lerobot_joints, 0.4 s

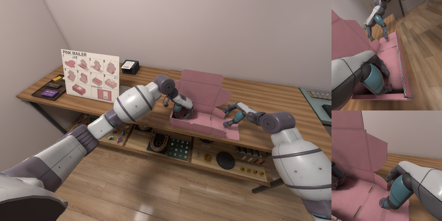R joints 32 38 -17 108 47 -57 34, 698 -205 48, 7 50 -86, 100 0 8, 61, tips 22 17 154, 30 98 154, 6 99 154. L joints 55 29 -42 99 62 -76 -28, 666 45 24, -1 5 -100, -32 95 5, 27, tips 21 -33 153, 29 -79 154, 6 -83 154. Torso joints 516. Base. Head 14 49. Camera 163 18 636, 64 16 -75, 25 -97 0
{"right_j1.pos": 32.0, "right_j2.pos": 37.8, "right_j3.pos": -17.0, "right_j4.pos": 108.2, "right_j5.pos": 47.5, "right_j6.pos": -57.3, "right_j7.pos": 34.2, "right_grip.pos": 51, "right_thumb_x.pos": 21.5, "right_thumb_y.pos": 17.4, "right_thumb_z.pos": 153.6, "right_index_x.pos": 29.6, "right_index_y.pos": 98.5, "right_index_z.pos": 154.5, "right_middle_x.pos": 6.0, "right_middle_y.pos": 98.5, "right_middle_z.pos": 154.4, "left_j1.pos": 54.5, "left_j2.pos": 29.5, "left_j3.pos": -42.3, "left_j4.pos": 98.8, "left_j5.pos": 62.3, "left_j6.pos": -76.1, "left_j7.pos": -28.2, "left_grip.pos": 23, "left_thumb_x.pos": 20.8, "left_thumb_y.pos": -33.4, "left_thumb_z.pos": 153.4, "left_index_x.pos": 29.5, "left_index_y.pos": -79.4, "left_index_z.pos": 153.8, "left_middle_x.pos": 5.5, "left_middle_y.pos": -83.1, "left_middle_z.pos": 154.4, "t1.pos": 516.0, "forward.pos": 0.0, "left.pos": 0.0, "turn_left.pos": 0.0, "pan.pos": 14.3, "tilt.pos": 48.8}

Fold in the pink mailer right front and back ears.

{"right_j1.pos": 29.3, "right_j2.pos": 37.3, "right_j3.pos": -21.2, "right_j4.pos": 118.9, "right_j5.pos": 35.7, "right_j6.pos": -61.3, "right_j7.pos": 36.8, "right_grip.pos": 51, "right_thumb_x.pos": 21.5, "right_thumb_y.pos": 16.9, "right_thumb_z.pos": 153.5, "right_index_x.pos": 29.5, "right_index_y.pos": 98.1, "right_index_z.pos": 154.5, "right_middle_x.pos": 6.0, "right_middle_y.pos": 98.1, "right_middle_z.pos": 154.6, "left_j1.pos": 54.1, "left_j2.pos": 29.6, "left_j3.pos": -42.3, "left_j4.pos": 97.6, "left_j5.pos": 62.5, "left_j6.pos": -75.5, "left_j7.pos": -29.5, "left_grip.pos": 33, "left_thumb_x.pos": 19.4, "left_thumb_y.pos": -30.0, "left_thumb_z.pos": 153.4, "left_index_x.pos": 30.6, "left_index_y.pos": -95.9, "left_index_z.pos": 156.8, "left_middle_x.pos": 5.8, "left_middle_y.pos": -83.1, "left_middle_z.pos": 155.4, "t1.pos": 515.1, "forward.pos": 0.0, "left.pos": 0.0, "turn_left.pos": 0.0, "pan.pos": 14.3, "tilt.pos": 48.8}
